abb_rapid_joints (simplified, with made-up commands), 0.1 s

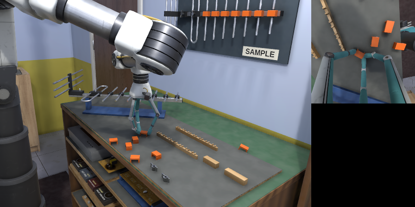R joints 60 46 -93 121 60 -81 -54, 442 -140 26, 0 0 -100, -67 74 0, 18, tips 0 -32 200, 5 6 198, -5 6 198. Torso joints 486. Base. Camera -85 -903 453, 59 75 -32, 79 -61 2
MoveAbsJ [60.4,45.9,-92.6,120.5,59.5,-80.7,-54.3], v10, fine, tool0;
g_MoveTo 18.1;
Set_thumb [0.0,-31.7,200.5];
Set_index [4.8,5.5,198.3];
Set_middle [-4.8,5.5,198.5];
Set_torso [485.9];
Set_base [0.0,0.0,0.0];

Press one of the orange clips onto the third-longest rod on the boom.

g_MoveTo 15.5;
Set_thumb [0.0,-8.1,194.6];
Set_index [-8.1,-15.4,189.3];
Set_middle [8.2,-15.4,189.5];
